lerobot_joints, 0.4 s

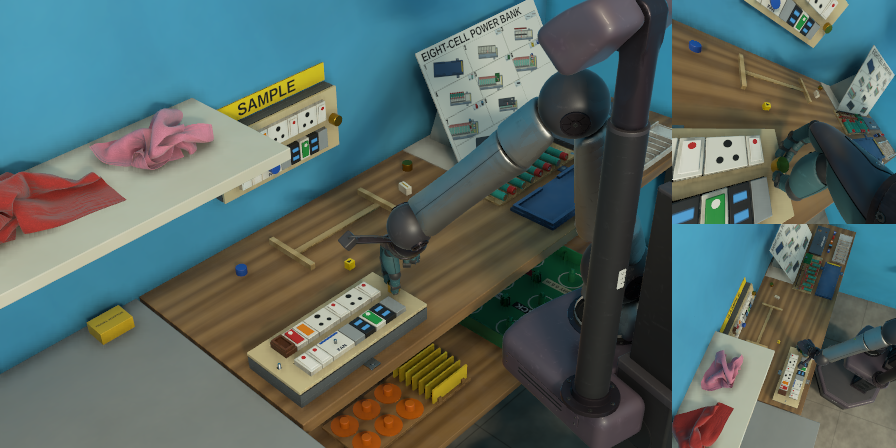R joints -81 19 -31 121 -42 41 109, 370 239 58, 0 0 -100, 91 -42 0, 18, tips 14 31 124, 23 63 125, 6 64 124, -10 43 56, -22 42 51. Torso joints 574. Base. Camera -785 955 1148, 73 -38 -57, -50 -87 -5
{"j1.pos": -81.1, "j2.pos": 19.3, "j3.pos": -31.1, "j4.pos": 120.9, "j5.pos": -42.2, "j6.pos": 41.1, "j7.pos": 109.1, "grip.pos": 18, "thumb_x.pos": 14.3, "thumb_y.pos": 30.7, "thumb_z.pos": 123.6, "index_x.pos": 23.5, "index_y.pos": 62.7, "index_z.pos": 125.3, "middle_x.pos": 6.4, "middle_y.pos": 64.1, "middle_z.pos": 124.4, "ring_x.pos": -10.0, "ring_y.pos": 43.3, "ring_z.pos": 55.8, "little_x.pos": -21.9, "little_y.pos": 41.8, "little_z.pos": 50.8, "t1.pos": 574.1, "forward.pos": 0.0, "left.pos": 0.0, "turn_left.pos": 0.0}

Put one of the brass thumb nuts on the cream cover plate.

{"j1.pos": -76.1, "j2.pos": 33.6, "j3.pos": -32.0, "j4.pos": 100.7, "j5.pos": -13.9, "j6.pos": 71.8, "j7.pos": 130.0, "grip.pos": 3, "thumb_x.pos": 16.3, "thumb_y.pos": 42.6, "thumb_z.pos": 120.6, "index_x.pos": 22.4, "index_y.pos": 56.2, "index_z.pos": 123.4, "middle_x.pos": 6.2, "middle_y.pos": 59.1, "middle_z.pos": 122.6, "ring_x.pos": -10.2, "ring_y.pos": 43.5, "ring_z.pos": 55.7, "little_x.pos": -21.5, "little_y.pos": 41.8, "little_z.pos": 50.8, "t1.pos": 574.1, "forward.pos": 0.0, "left.pos": 0.1, "turn_left.pos": 0.0}
